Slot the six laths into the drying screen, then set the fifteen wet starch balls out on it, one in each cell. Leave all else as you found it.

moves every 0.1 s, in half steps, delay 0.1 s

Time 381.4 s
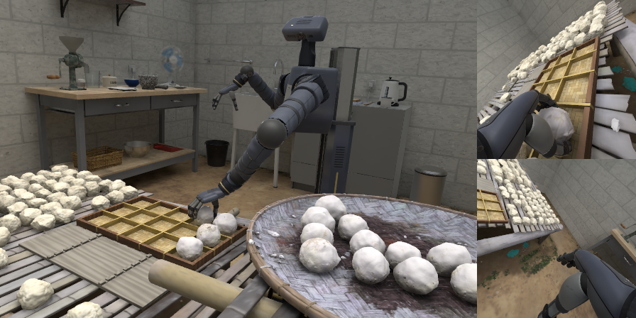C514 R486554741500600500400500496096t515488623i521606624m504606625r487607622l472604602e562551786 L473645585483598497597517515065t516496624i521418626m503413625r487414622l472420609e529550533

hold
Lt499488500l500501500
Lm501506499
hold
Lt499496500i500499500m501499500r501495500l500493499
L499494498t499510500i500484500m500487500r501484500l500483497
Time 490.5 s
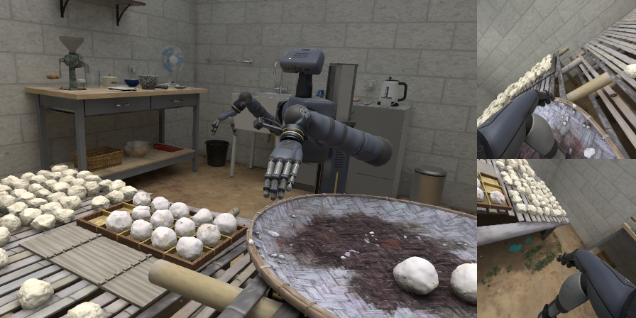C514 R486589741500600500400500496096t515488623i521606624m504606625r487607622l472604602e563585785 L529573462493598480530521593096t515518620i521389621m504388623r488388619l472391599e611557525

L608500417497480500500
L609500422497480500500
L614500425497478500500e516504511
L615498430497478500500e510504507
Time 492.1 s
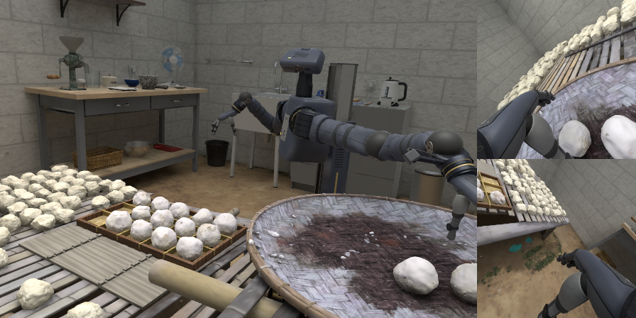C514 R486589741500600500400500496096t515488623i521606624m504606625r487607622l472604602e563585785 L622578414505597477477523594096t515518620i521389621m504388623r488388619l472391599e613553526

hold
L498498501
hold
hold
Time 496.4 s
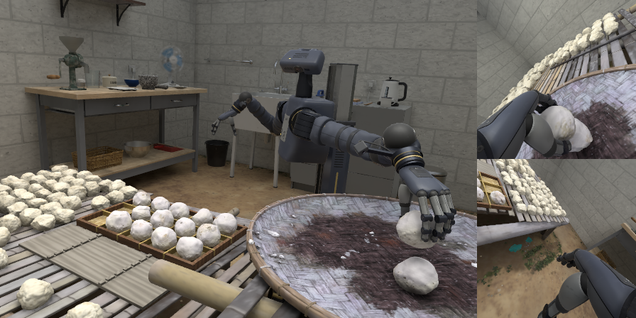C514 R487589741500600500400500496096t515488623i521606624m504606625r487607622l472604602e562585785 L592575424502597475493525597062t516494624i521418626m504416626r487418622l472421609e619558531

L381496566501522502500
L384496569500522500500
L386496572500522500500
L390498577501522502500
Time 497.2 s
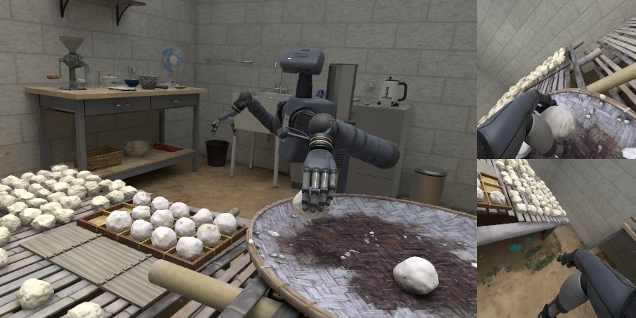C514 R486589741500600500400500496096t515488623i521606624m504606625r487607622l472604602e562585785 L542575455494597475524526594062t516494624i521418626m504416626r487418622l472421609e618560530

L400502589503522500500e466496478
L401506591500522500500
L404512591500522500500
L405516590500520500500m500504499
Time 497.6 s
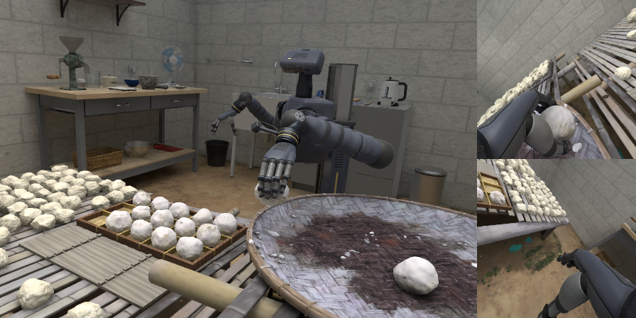C514 R486589741500600500400500496096t515488623i521606624m504606625r487607622l472604602e562585785 L520576474490597476538526589062t516494624i521418626m504416626r487418622l472421609e611559525

L402520590500520500500
L402524590500522500500
L403526587501520502500e429490473
L400528584501520502500e416492476
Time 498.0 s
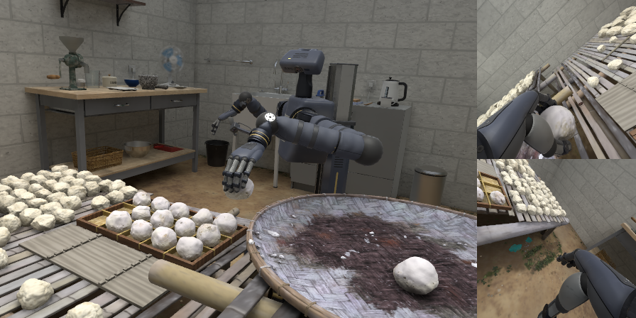C514 R486589741500600500400500496096t515488623i521606624m504606625r487607622l472604602e562585785 L499581494487597478552526581062t516494624i521418626m504416625r487418622l472421609e599555519

L399530582500520500500
L400530579500520500500
L398534578500522500500
L397534576500522500500
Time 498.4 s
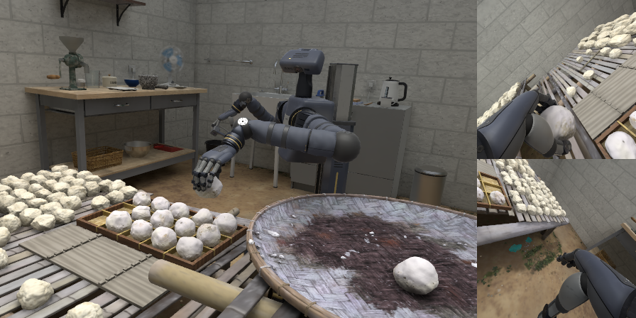C514 R486589741500600500400500496096t515488623i521606624m504606625r487607622l472604602e562585785 L477588512483597480563526573062t516494625i521418626m504416625r487418622l472421609e579552515

L398534578500520503500
L400536579500520503500
L400536579500520500500
L400536579500520500500
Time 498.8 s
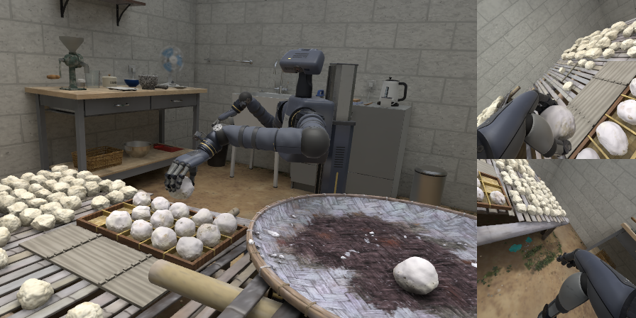C514 R486589741500600500400500496096t515488623i521606624m504606625r487607622l472604602e562585785 L455596529480596483574526562062t516494625i521418626m504416625r487418622l472421609e556550516

L401534581498520501500e396504535
L405534583500520503500e402502543
L406532587500520503500e405504550
L408532590500520500500
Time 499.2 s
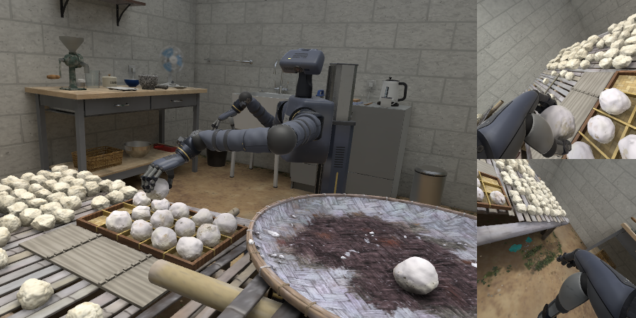C514 R486589741500600500400500496096t515488623i521606624m504606625r487607622l472604602e562585785 L433604547478596486582526550062t516494625i521418626m504416625r487418622l472421609e533551524

L412530592500520500500
L415528596500520503500
L417528599500522503500e426520574
L419524602500522503500e428516580
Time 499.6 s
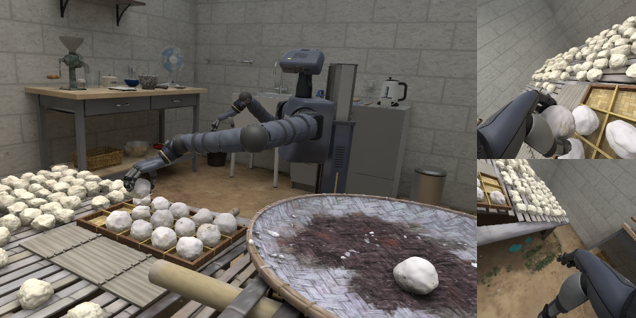C514 R486589741500600500400500496096t515488623i521606624m504606625r487607622l472604602e562585785 L414612567476596490589526537062t516494625i521418626m504416625r487418622l472421609e514555537

L425520606500520503500e433518587
L429520607500520500500e440520593
L435528600501518502500e450524596
L449550584500516503500e460536593
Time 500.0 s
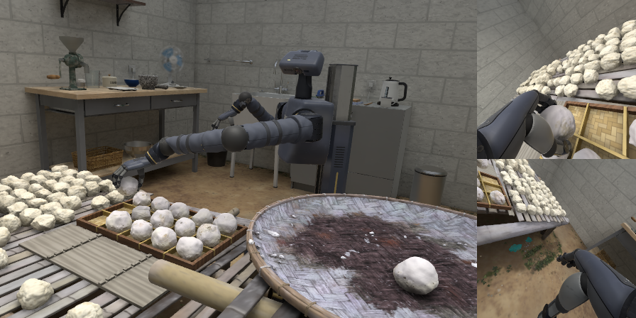C514 R486589741500600500400500496096t515488623i521606624m504606625r487607622l472604602e562585785 L397618590474596494594526523062t516494625i521418626m504416625r487418622l472421609e499559556

L467576553498510501500e477548575
L484590522e491552554
L497584502501502502500e498550534
L500568497e502542526
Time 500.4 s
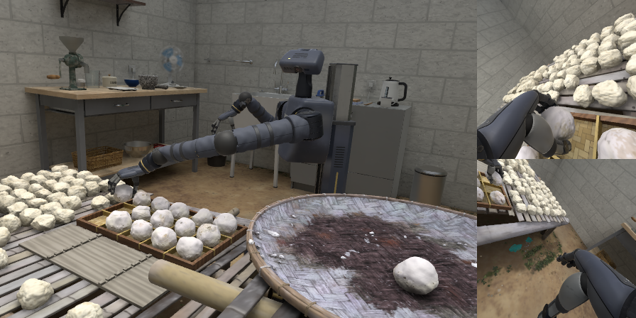C514 R486589741500600500400500496096t515488623i521606624m504606625r487607622l472604602e562585785 L389633603474596495595527515062t516494625i521418626m504416625r487418622l472421609e493568574

L500548497e503530523
L502536499e500522520
L500518500
hold
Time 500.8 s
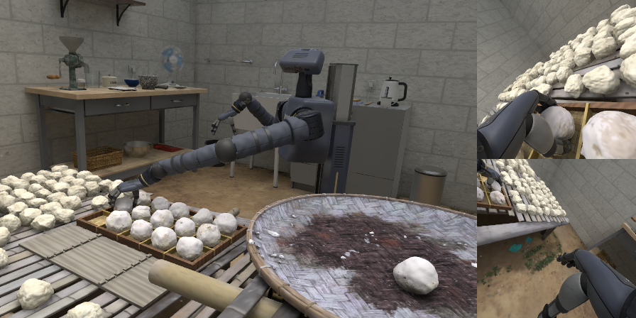C514 R486589741500600500400500496096t515488623i521606624m504606625r487607622l472604602e562585785 L389645603473596496595527515062t516494625i521418626m504416625r487418622l472421609e494575579

L502498499
hold
hold
L499498498t500496500i500499500m500497500r500494500l500493499
L499492498t499510500i500484500m500484500r500482500l500484497
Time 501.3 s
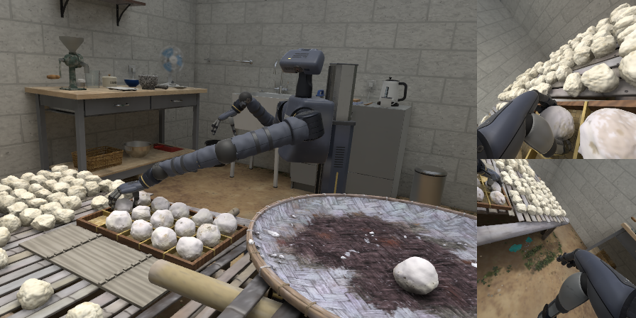C514 R486589741500600500400500496096t515488623i521606624m504606625r487607622l472604602e562585785 L389646603473596496595527515062t516494625i521418626m504416625r487418622l472421609e494576579

L500472500t499520497i500474497m500476498r501477499l500478494
L500446500t500521496i500477496m500479498r501482498l501483494
L502420499r500487498l500488494
L505404494499498498500t500505498l500492496
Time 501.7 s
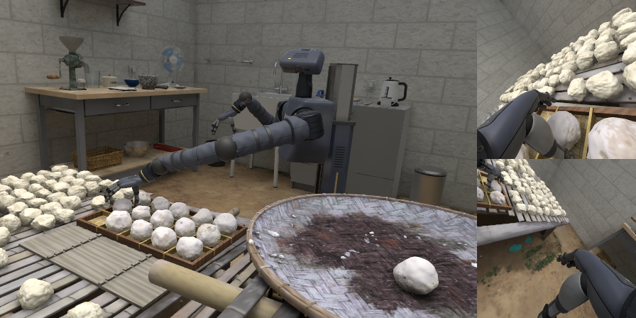C514 R486589741500600500400500496096t515488623i521606624m504606625r487607622l472604602e562585785 L389638603473596496595528515096t515513622i521393623m503393624r488395621l473399603e494573576

L520402470499494498500t500501500r500496499e508436438
L536414442500490497500
L554442413500484497500
L567466396502480496500
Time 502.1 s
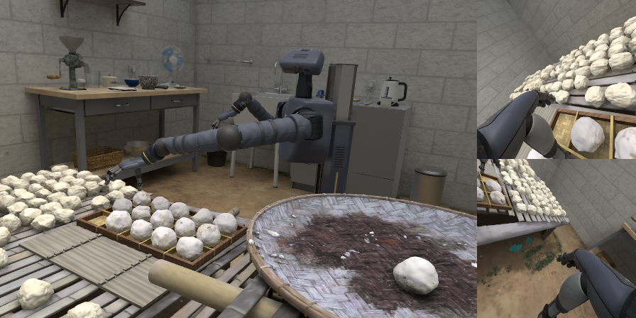C514 R486589741500600500400500496096t515488623i521606624m504606625r487607622l472604602e562585785 L394618595474596494594527520096t515516621i521391622m503391624r488390620l472392600e496561563

L575476390502478496500e561476405
L580474394502480496500e568474411
L583470398500480497500e571474418
L586468399502478496500
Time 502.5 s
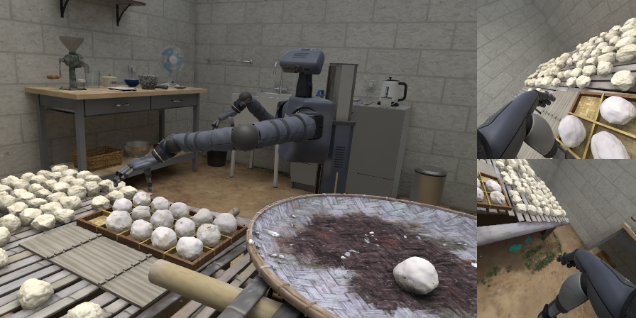C514 R486589741500600500400500496096t515488623i521606624m504606625r487607622l472604602e562585785 L410612572476597491590525535096t515516621i521391622m503391624r488389620l472392600e509555543

L589466402501478494500
L592464407502480496500
L595464410502480496500
L596462411502480496500
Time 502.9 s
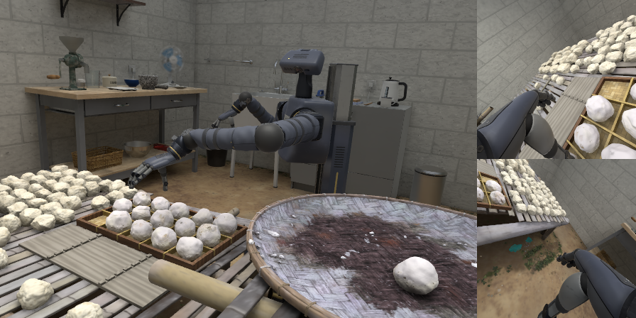C514 R486589741500600500400500496096t515488623i521606624m504606625r487607622l472604602e562585785 L430604551480597489584523548096t515516621i521391622m503391624r488389620l472392600e526551527

L597460416502480496500e595486460
L600460416502478496500e597490466
L601460418502478496500e602496472
L602462419502480496500
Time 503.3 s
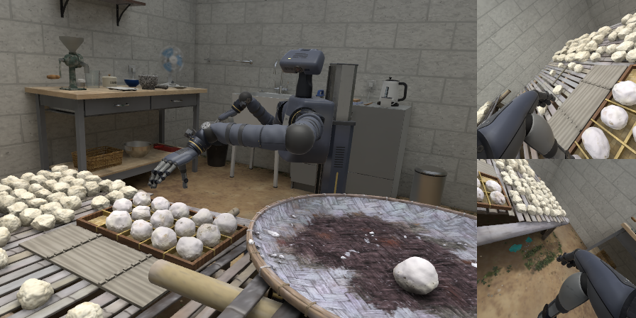C514 R486589741500600500400500496096t515488623i521606624m504606625r487607622l472604602e562585785 L451595533483598488576521561096t515516621i521391622m503391624r488389620l472392600e548549518

L602462419502480496500
L602462419502480496500
L600462421502480496500
L599464419502478496500
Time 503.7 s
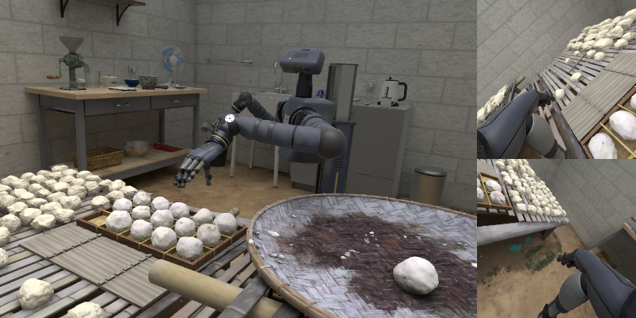C514 R486589741500600500400500496096t515488623i521606624m504606625r487607622l472604602e562585785 L473587516487598487567518572096t515516621i521391622m503391624r488389620l472392600e571551514

L598466415500478497500e583524512
L597468413502480499500
L596472411503480498500
L596474409502480496500
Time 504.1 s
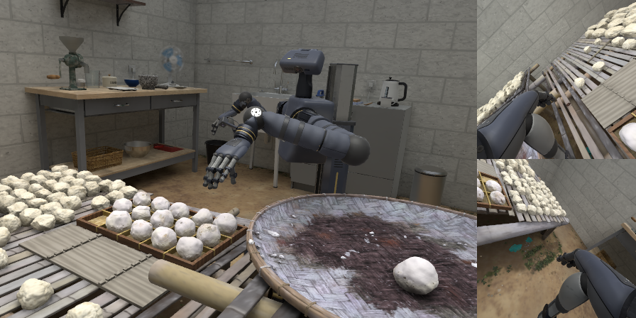C514 R486589741500600500400500496096t515488623i521606624m504606625r487607622l472604602e562585785 L495580497490599487555516582096t515516621i521391622m503391624r488389620l472392600e590555517

L592478407502478499500
L593482404502478499500e545518519
L593490404503478498500
R500500500 L594496406503478498500
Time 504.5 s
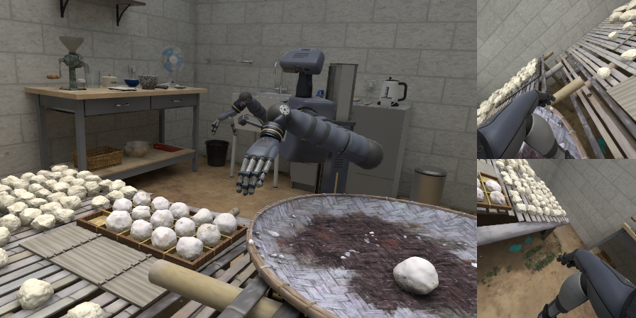C514 R486589741500600500400500496096t515488623i521606624m504606625r487607622l472604602e562585785 L515575477494599488541514590096t515516621i521391622m503391624r488389620l472392600e602559521

L597498406502478499500
L598498407502480499500e525510513
L599500409502480499500e517508509
L602500412502478499500e512500506
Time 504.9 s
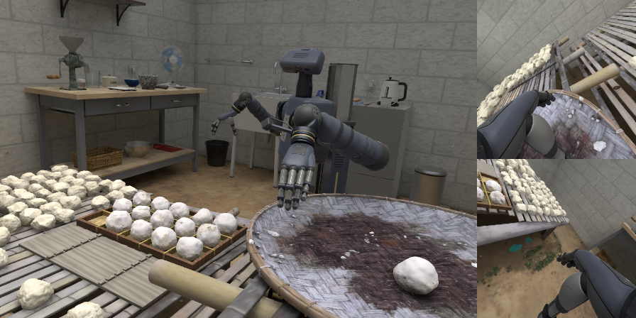C514 R486589741500600500400500496096t515488623i521606624m504606625r487607622l472604602e563585785 L537575457496599490527511596096t515516621i521391622m503391624r488389620l472392600e608560524

L605500417502478499500e508498504
L608498420502478499500
L610498423502478499500
L610500426502478499500
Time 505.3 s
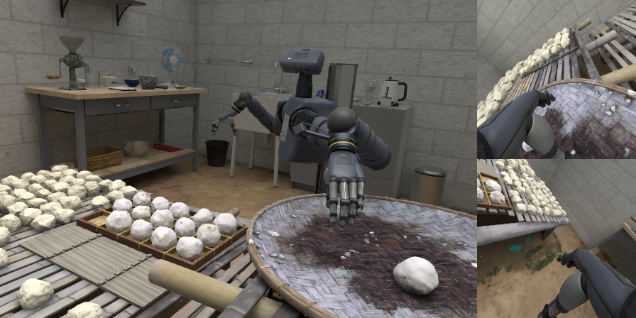C514 R486589741500600500400500496096t515488623i521606624m504606625r487607622l472604602e562585785 L560575439499600492511508599096t515516621i521391622m503391624r488389620l472392600e610560525

L615500433502478499500
L617500439502480499500
L607502446499482498500
L590508454499484498500
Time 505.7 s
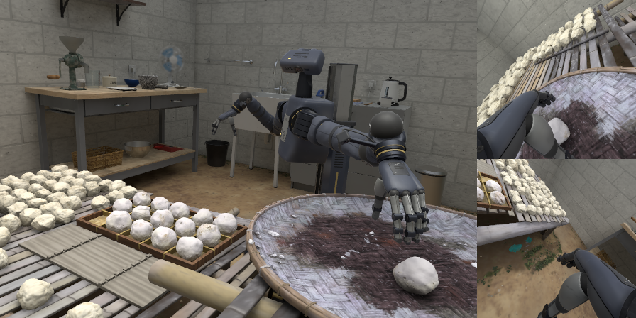C514 R486589741500600500400500496096t515488623i521606624m504606625r487607622l472604602e562585785 L585575425500600494496506600096t515516621i521391622m503391624r488389620l472392600e608557524

L557522469499488498500
L526530485
L508520494499498498500
hold
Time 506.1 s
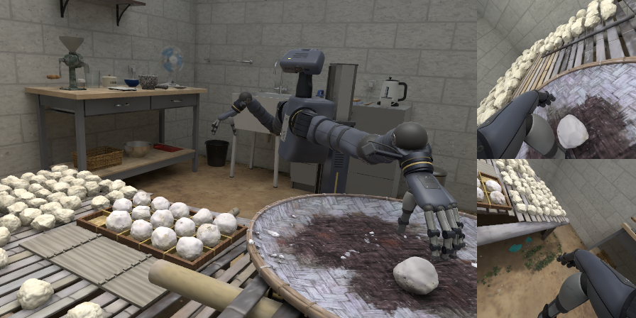C514 R486589741500600500400500496096t515488623i521606624m504606625r487607622l472604602e562585785 L596580419501600494489506599096t515516621i521391622m503391624r488389620l472392600e605555522

L497500500500500500500
hold
hold
hold
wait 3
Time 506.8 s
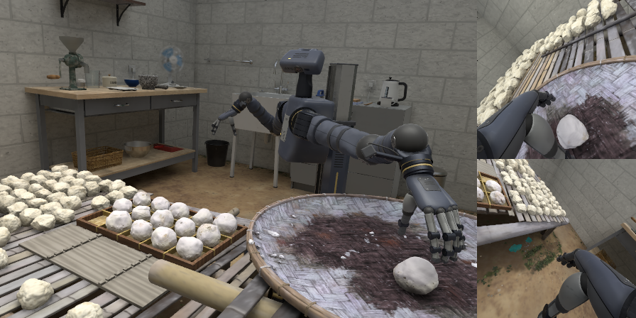C514 R486589741500600500400500496096t515488623i521606624m504606625r487607622l472604602e562585785 L596580419501600494489506599096t515516621i521391622m503391624r488389620l472392600e605555522

hold
L499528498t500492503i500507503m501508501r500509502l500508505
L499558496497500500500t500488503i500510503m501512501r500512502l500511506
L500578497i500510503
L502580499t500493501i500508501m500511501r500512500l500505503
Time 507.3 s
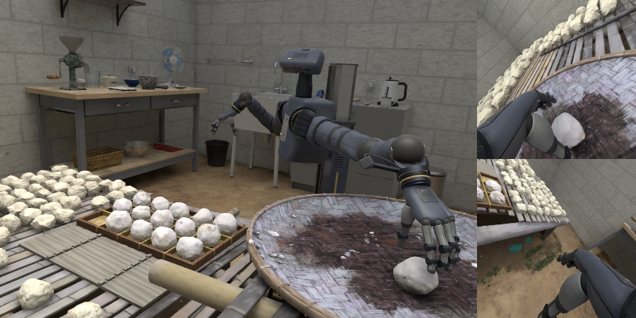C514 R486589741500600500400500496096t515488623i521606624m504606625r487607622l472604602e562585785 L595588418501600493489507599093t515507624i521398625m504400625r488399621l472401605e606558523

L500562500t500498500i500513500m500513500r500512500l500501501
L500540500t500498500i500512500m500513500r500512500l500503502
L500520500t500491500i500512500m500512500r500512500l500508503
Lt500488500i500506500m500511500r500505500l500510503
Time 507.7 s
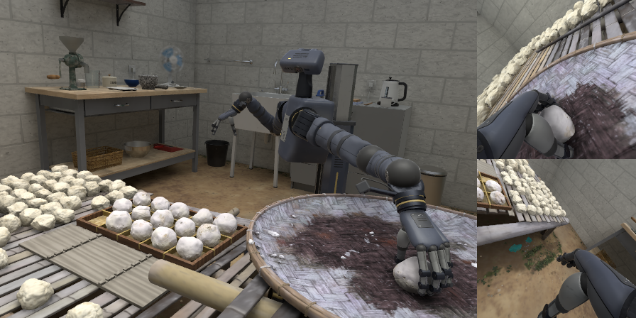C514 R486589741500600500400500496096t515488623i521606624m504606625r487607622l472604602e562585785 L595600418501600493489508599075t515502625i521412625m504411625r488413622l472405607e607564524

Lt500489500i500505500m500505500r500505500l500509502
Li500505500m500499500r500503500l500506500
Lt500496500i500503500m500502500r500505500l500506500
Lt500492500i499506500m500504500l500505500
L501496502t500488500i499507499m500506499
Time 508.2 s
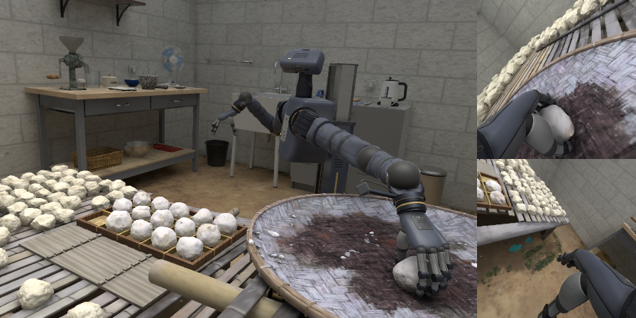C514 R486589741500600500400500496096t515488623i521606624m504606625r487607622l472604602e562585785 L596601418501600493489507599065t516495624i521416625m504414625r488418622l472417609e607564524

L500484500i500508499r500504500
L500466500t499487500r500504500l500501500
L498434501i500507500m500505500r500504500l500502500
L498410501r500504500
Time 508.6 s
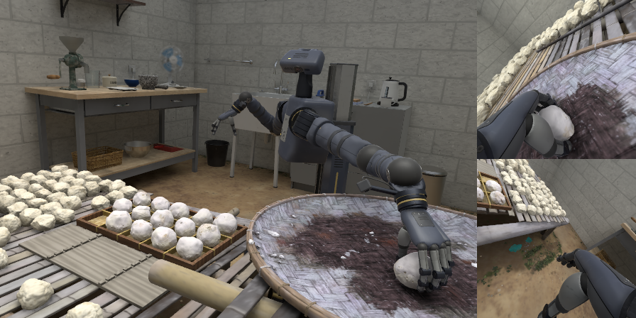C514 R486589741500600500400500496096t515488623i521606624m504606625r487607622l472604602e562585785 L596598418501600493489507599062t516495624i521419625m504416625r487419622l472420609e607563524

L498402501
L498412501t500487500r500505499
L498446501i500507500
hold
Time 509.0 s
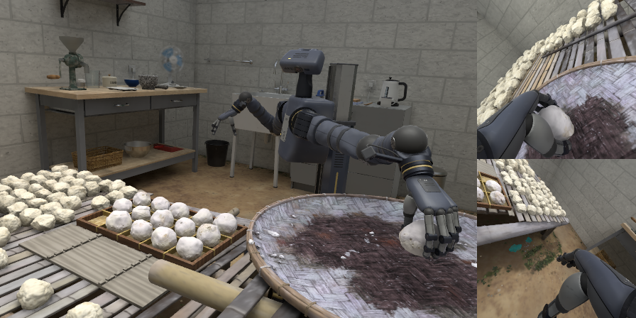C514 R486589741500600500400500496096t515488623i521606624m504606625r487607622l472604602e562585785 L596579418501600493489507599061t516494624i521419625m504417625r487420622l472422609e605555522

Lm500505499
Ll500501500
hold
hold
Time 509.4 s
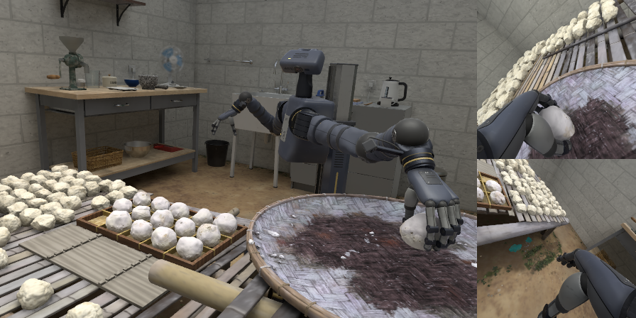C514 R486589741500600500400500496096t515488623i521606624m504606625r487607622l472604602e562585785 L596577418501600493489507599060t516494624i521420626m504418625r487421622l472422609e605553522

L475496514500504500500
L445496530500510500500r501504500
L416496544497516500500e521532511
L397498556497520500500e521532514
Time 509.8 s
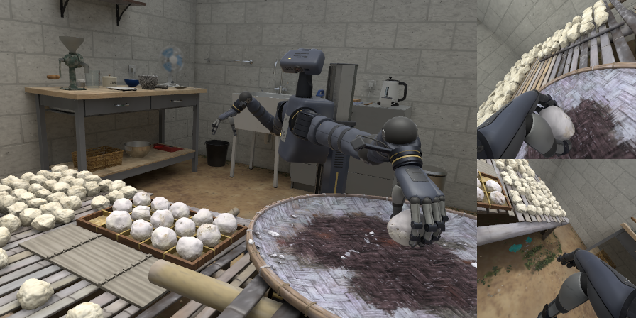C514 R486589741500600500400500496096t515488623i521606624m504606625r487607622l472604602e562585785 L588577422501600492494508599060t516494624i521420626m504418625r487421622l472423609e607555523

L386500565498522501500
L383500572498522501500t499487499
L384498579498522501500
L386496582498524501500i499507499
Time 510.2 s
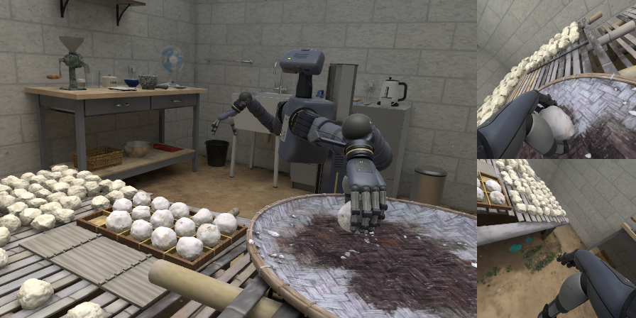C514 R486589741500600500400500496096t515488623i521606624m504606625r487607622l472604602e562585785 L563577437499599489510511599059t516493624i521420626m504418625r487421622l472423609e611561526

L392498585498524501500t499486500m500505500r500505499l500501500
L394498589498522501500m500506499e493508498
L396496592498522501500i500507499l500502500e484506492
L398496593498524501500e479500489
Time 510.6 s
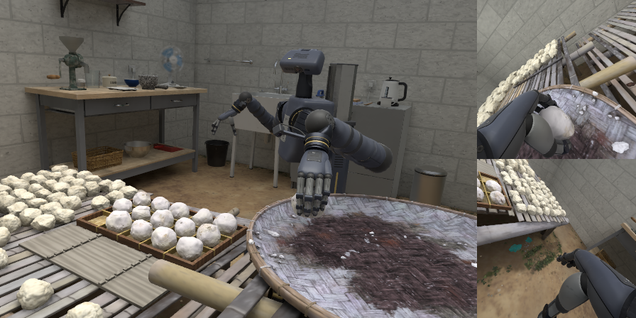C514 R486589741500600500400500496096t515488623i521606624m504606625r487607622l472604602e562585785 L540577455497599487526513596058t516493624i521421625m504419625r487422622l472424609e611562526

L400498597498524501500
L401498598498522501500
L403502597498522501500
L402504595498524501500
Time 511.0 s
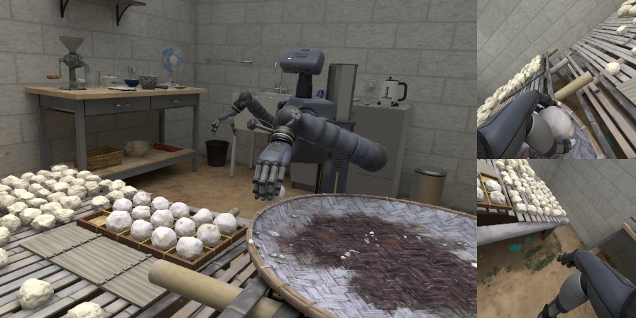C514 R486589741500600500400500496096t515488623i521606624m504606625r487607622l472604602e562585785 L518577476494599486542515590057t516493624i521422625m504419625r487422622l472425609e606561523

L400506594498524501500e445488477
L398508593498522501500
L395510590500522503500
L394512586500524503500
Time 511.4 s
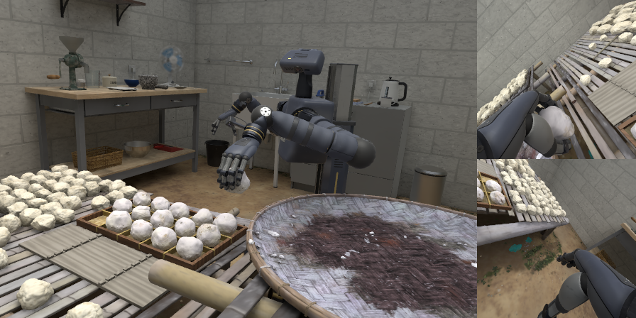C514 R486589741500600500400500496096t515488623i521606624m504606625r487607622l472604602e562585785 L496579496491599486556517581057t516493624i521422625m504419625r486422622l472425609e595558518

L394512581498524501500
L390512579497522502500
L386514575498522504500
L385516573500522503500
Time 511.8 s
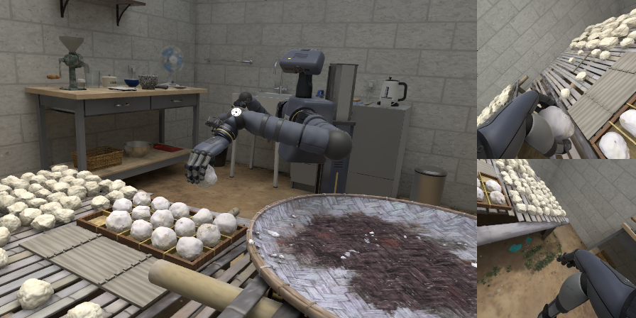C514 R486589741500600500400500496096t515488623i521606624m504606625r487607622l472604602e562585785 L472582514487598486569519570057t517493624i521422625m504419625r486422622l472425609e575552515

L386516572498522501500
L387516573497524502500e396478519
L389514575498524504500
L389512575498522504500
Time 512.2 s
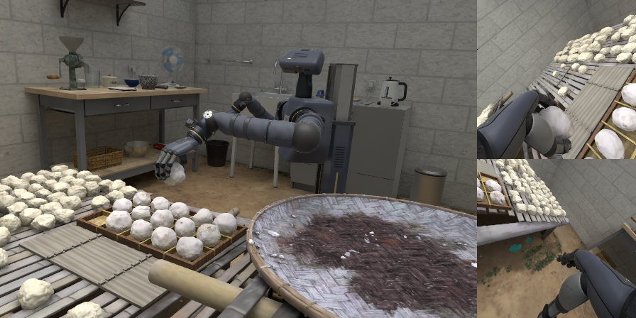C514 R486589741500600500400500496096t515488623i521606624m504606625r487607622l472604602e562585785 L447586530484598488580520556057t517493624i521422625m504419625r486422622l472425609e552547517

L390516579498522504500
L391514581498522504500
L395512583498522504500e404498556
L397512586499522506500e411500561
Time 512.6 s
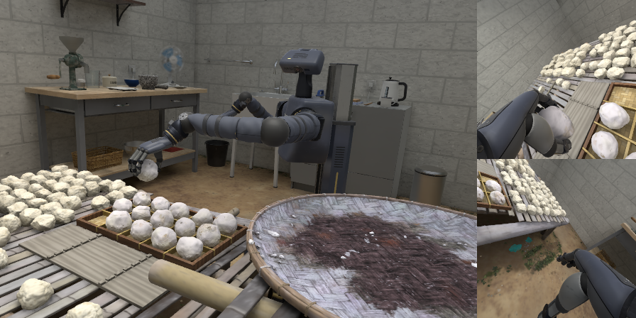C514 R486589741500600500400500496096t515488623i521606624m504606625r487607622l472604602e562585785 L423590548480597490588522542057t517493624i521422625m504419625r486422622l472425609e530546525

L400512589499522506500e414502568
L402512593498524504500e416506577
L406508597498524504500e420512584
L413506600499522506500e430512589
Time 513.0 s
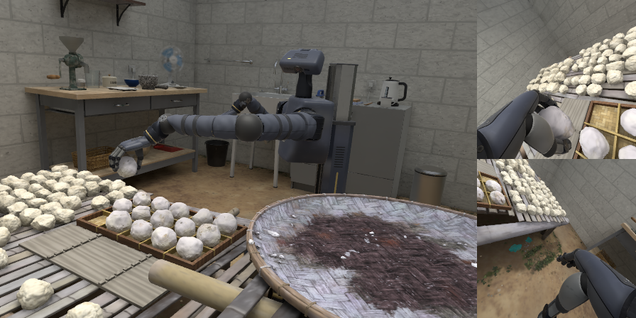C514 R486589741500600500400500496096t515488623i521606624m504606625r487607622l472604602e562585785 L401594568477597493593524526057t517493624i521422625m504419625r486422622l472425609e511547541

Re500498503 L422506595501520504500e438512590
L430502583500518503500e451514588
L449498562500514503500e462510572
L466500538498508504500e479510551
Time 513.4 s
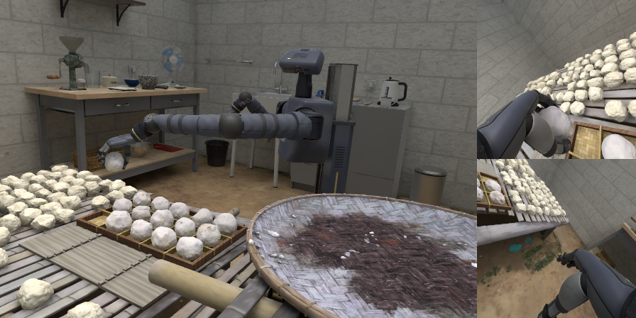C514 R486589741500600500400500496096t515488623i521606624m504606625r487607622l472604602e562584785 L385595588474597497596526512057t517493625i521422625m504419625r486422622l472425609e497549560

L482496516e491504524
Le498500507
hold
L502496499
